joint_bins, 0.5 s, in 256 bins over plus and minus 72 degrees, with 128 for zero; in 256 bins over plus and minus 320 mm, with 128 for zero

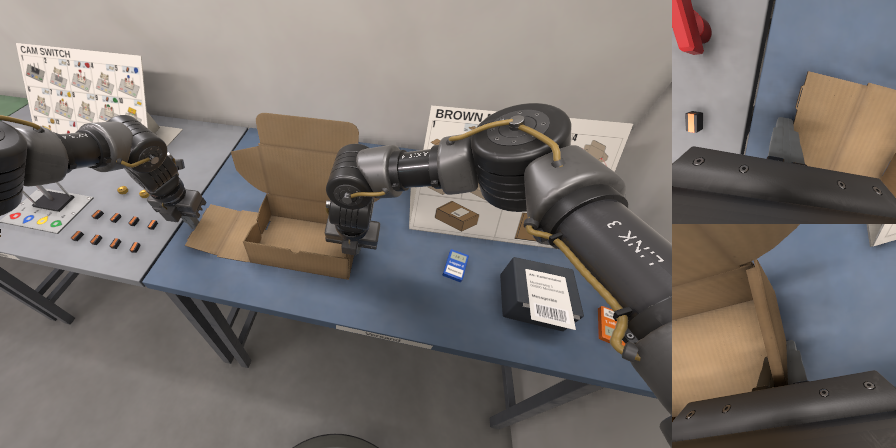R joints 86 -3 -116 74 -64 -13 -1, 579 -26 841, 27 -5 -96, -17 -98 0, 9. L joints 88 32 -124 60 -49 12 -64, 649 382 835, 14 -4 -99, -16 -99 2, 0. Torso joints 773. Base. Head 2 50. Camera 125 2 1465, 65 2 -76, 3 -100 0

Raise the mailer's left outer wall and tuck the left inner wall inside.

128 128 128 128 128 128 128 16 129 135 136 122 130 156 122 0 128 128 128 128 128 128
